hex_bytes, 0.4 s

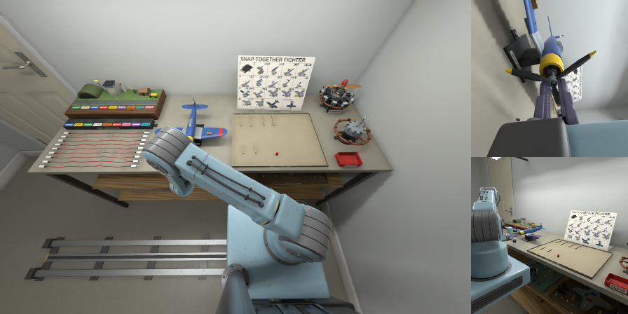R -231 643 448, 0 0 100, 0 -100 0, 12. Base. Camera 723, 0 85 53, 100 0 0

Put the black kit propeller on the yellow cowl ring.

7FF7F9846800800800FFB800800800
